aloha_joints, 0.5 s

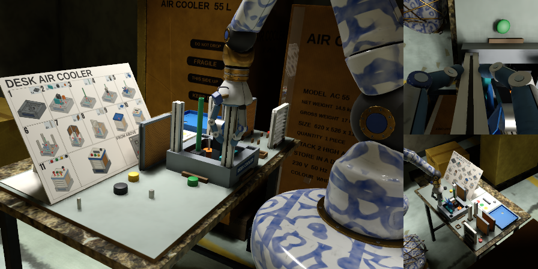R joints 17 23 -16 115 11 45 -10, 412 -197 143, 0 4 -100, 87 -49 -2, 22, tips 0 -19 147, 17 10 147, -16 10 145. Torso joints 539. Base. Camera 45 583 437, 47 -82 -32, -85 -52 6
[0.296, 0.403, -0.275, 2.005, 0.193, 0.778, -0.172, 0.16, 0.000, -0.019, 0.147, 0.017, 0.010, 0.147, -0.016, 0.010, 0.145, 0.539, 0.000, 0.000, 0.000]

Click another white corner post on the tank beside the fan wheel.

[0.302, 0.428, -0.267, 2.018, 0.206, 0.740, -0.183, 0.05, 0.001, -0.001, 0.137, -0.003, -0.008, 0.133, -0.002, 0.001, 0.137, 0.539, 0.000, 0.000, 0.000]
